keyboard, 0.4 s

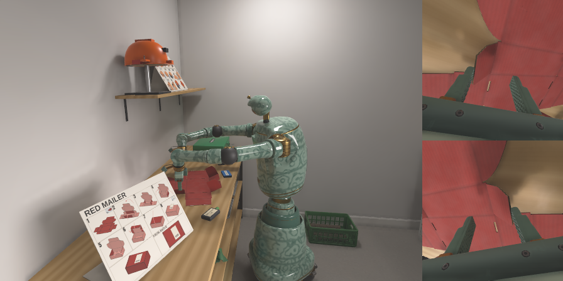R -217 596 1699, 1 95 -33, -6 33 94, 60. L -199 594 1411, -3 94 33, -5 -33 94, 60. Base. Camera 668, -1 23 97, 100 3 0

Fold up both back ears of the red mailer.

R> d3 r15 s34 k4 l1 x1 L> a2 r16 w34 i4 x1
